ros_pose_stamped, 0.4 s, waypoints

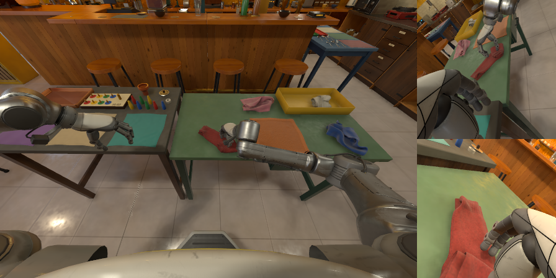R 604 -92 836, 8 3 -100, 93 35 9, 46, tips 13 19 134, 25 81 135, 7 82 136, -11 82 131. L 451 341 1003, 0 1 -100, -50 87 0, 71, tips 12 -8 134, 25 -94 136, 6 -95 135, -12 -95 131. Base. Head 0 50. Camera 131 1 1414, 64 0 -77, 0 -100 0
right_pose: {position: {x: 0.6038, y: -0.0916, z: 0.8363}, orientation: {x: 0.570, y: 0.820, z: 0.036, w: 0.025}}
right_gripper: {position: 0.0464}
right_thumb: {thumb_x: 0.0133, thumb_y: 0.0187, thumb_z: 0.1342}
right_index: {index_x: 0.0249, index_y: 0.0811, index_z: 0.1354}
right_middle: {middle_x: 0.0065, middle_y: 0.0815, middle_z: 0.1355}
right_ring: {ring_x: -0.0114, ring_y: 0.0819, ring_z: 0.1310}
left_pose: {position: {x: 0.4506, y: 0.3415, z: 1.0026}, orientation: {x: -0.259, y: 0.966, z: 0.002, w: 0.001}}
left_gripper: {position: 0.0707}
left_thumb: {thumb_x: 0.0115, thumb_y: -0.0076, thumb_z: 0.1341}
left_index: {index_x: 0.0252, index_y: -0.0944, index_z: 0.1355}
left_middle: {middle_x: 0.0064, middle_y: -0.0945, middle_z: 0.1351}
left_ring: {ring_x: -0.0115, ring_y: -0.0949, ring_z: 0.1312}
base: {forward: 0.0000, left: 0.0000, turn_left: 0.000}
head: {pan: -0.002, tilt: 0.871}

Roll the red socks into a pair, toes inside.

right_pose: {position: {x: 0.6094, y: -0.0894, z: 0.8528}, orientation: {x: 0.574, y: 0.818, z: 0.035, w: 0.025}}
right_gripper: {position: 0.0550}
right_thumb: {thumb_x: 0.0133, thumb_y: 0.0152, thumb_z: 0.1336}
right_index: {index_x: 0.0249, index_y: 0.0850, index_z: 0.1354}
right_middle: {middle_x: 0.0066, middle_y: 0.0862, middle_z: 0.1356}
right_ring: {ring_x: -0.0114, ring_y: 0.0857, ring_z: 0.1310}
left_pose: {position: {x: 0.4508, y: 0.3417, z: 1.0024}, orientation: {x: -0.259, y: 0.966, z: 0.002, w: 0.001}}
left_gripper: {position: 0.0708}
left_thumb: {thumb_x: 0.0113, thumb_y: -0.0077, thumb_z: 0.1341}
left_index: {index_x: 0.0250, index_y: -0.0945, index_z: 0.1351}
left_middle: {middle_x: 0.0064, middle_y: -0.0945, middle_z: 0.1355}
left_ring: {ring_x: -0.0115, ring_y: -0.0951, ring_z: 0.1312}
